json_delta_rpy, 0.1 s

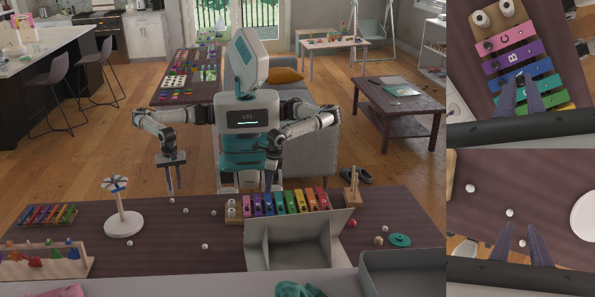R 440 -349 889, 0 0 -100, 19 -98 0, 29. L 471 69 869, -4 -14 -99, -97 25 0, 17. Base. Camera 1961 -49 1830, -89 -4 -45, -1 100 -7

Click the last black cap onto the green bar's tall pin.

{"left": {"position": {"x": 12.2, "y": 21.0, "z": 0.5}, "grip": 0.00}}
